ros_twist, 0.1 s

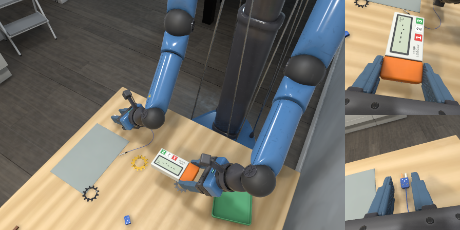R 461 -300 35, -8 -80 -59, -100 9 0, 32. L 565 66 121, 1 -73 -68, -100 -2 0, 65. Base. Camera 865 182 820, -52 -31 -79, -52 85 1

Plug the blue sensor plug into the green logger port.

right_twist: {linear: {x: -0.008, y: -0.017, z: -0.032}, angular: {x: 0.00, y: 0.00, z: 0.00}}
right_gripper: {position: 0.032}
left_twist: {linear: {x: 0.000, y: 0.000, z: 0.000}, angular: {x: 0.00, y: 0.00, z: 0.00}}
left_gripper: {position: 0.056}
cmd_vel: {linear: {x: 0.000, y: 0.000}, angular: {z: 0.00}}
